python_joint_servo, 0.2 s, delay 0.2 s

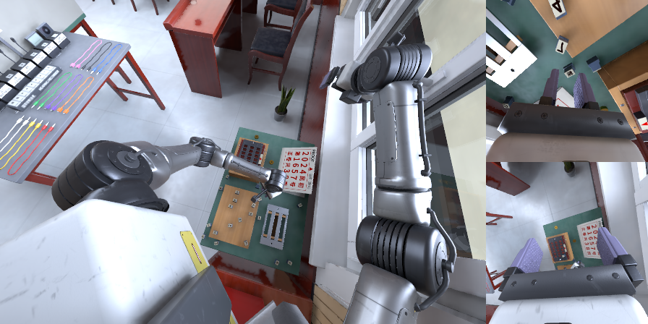R joints 79 -12 -59 57 56 -77 28, 632 206 517, 35 45 -82, 57 -80 -19, 94. L joints 24 26 -61 92 38 -87 48, 383 124 61, -10 1 -99, 10 99 0, 28. Torso joints 511. Base. Head 57 68. Camera 191 48 875, 20 31 -93, 84 -54 0
right.servo_j([1.383, -0.214, -1.022, 0.991, 0.983, -1.337, 0.485])
right.gripper.move(0.094)
left.servo_j([0.424, 0.447, -1.063, 1.605, 0.666, -1.521, 0.834])
left.gripper.move(0.028)
torso.move(0.511)
base.move(0.000, 0.000, 0.000)
head.move(0.998, 1.188)

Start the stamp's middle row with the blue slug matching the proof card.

right.servo_j([1.384, -0.214, -1.022, 0.990, 0.983, -1.337, 0.485])
left.servo_j([0.285, 0.411, -0.909, 1.646, 0.491, -1.507, 1.415])
